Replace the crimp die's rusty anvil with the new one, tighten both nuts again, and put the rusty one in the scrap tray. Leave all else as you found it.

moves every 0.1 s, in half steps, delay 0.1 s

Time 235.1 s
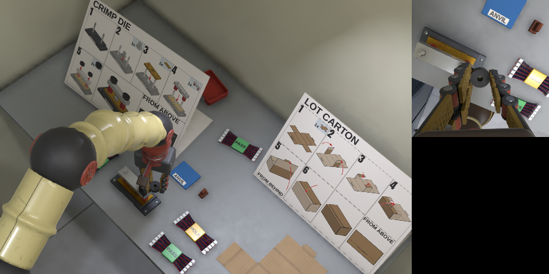C559 R492902454500600500598500479026e457758389

R468484520502430502500
R468486520502430502500
R468490520500432500500
R468492522500432500500
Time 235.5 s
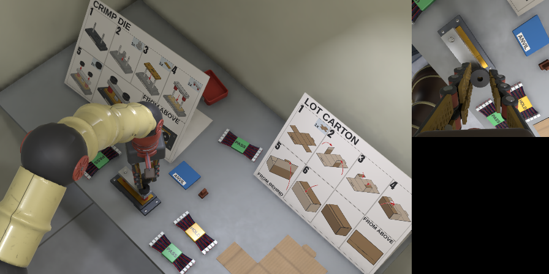C559 R486900458500600500596500529026e453757390

R466494522500432500500
R466498520502432502500
R468500520502432502500
R468504520502432500500
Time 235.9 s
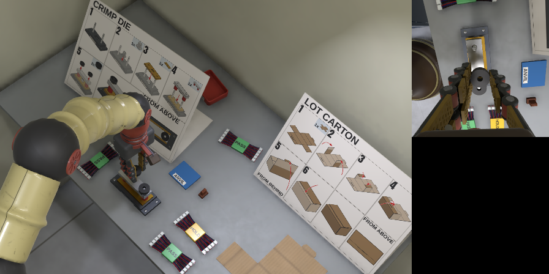C559 R479899463500600500571500571026e450757393

R471508518500432500500
R475514514500436500500
R483516511502446500500
R492514503502466500500
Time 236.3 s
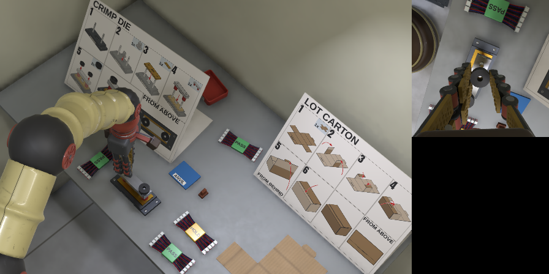C559 R473901468500600500529500596026e447759396

R498510500502486500500
R500504498500496500500
R500500496
hold
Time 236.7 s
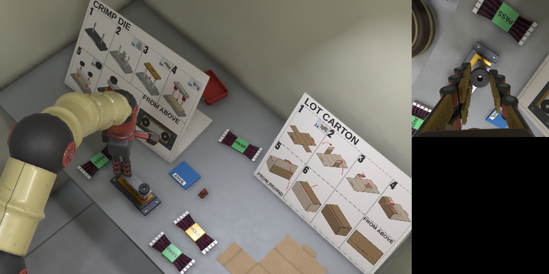C559 R472904468500600500514500599026e447761397

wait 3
R502496498
hold
hold
R500498496
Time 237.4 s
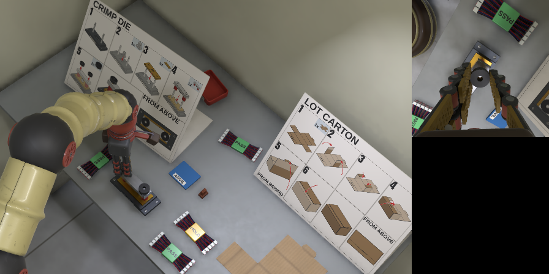C559 R472904468500600500514500599026e447761397

hold
hold
R500500498
R500504498
R500506498
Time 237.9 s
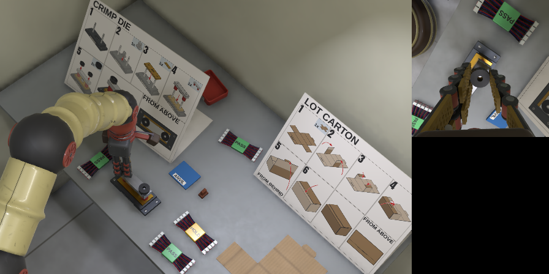C559 R472905468500600500514500599026e447761397

R502506500
R502506498
R500506498
R500504498
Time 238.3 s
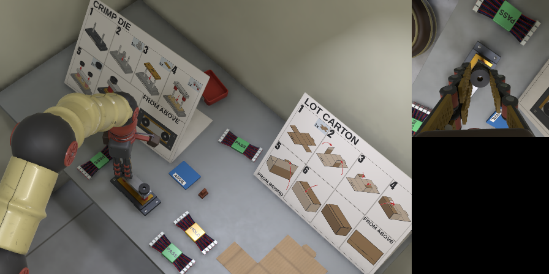C559 R473907468500600500514500599026e448762398

R500504498
hold
hold
R500498496500542500500
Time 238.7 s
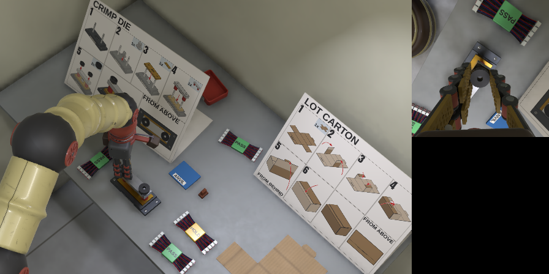C559 R472908468500600500514500599026e448763399

R500498496500586500500
R500498496500608500500
R500498496500608500500
R500498496500608500500
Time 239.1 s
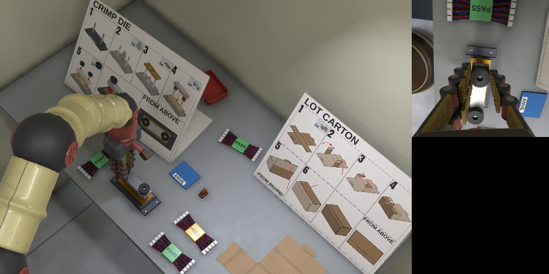C559 R472908468500600500567500575026e448763399

R500498496500608500500
R500498496500610500500
R500498496500610500500
R500498496500608500500
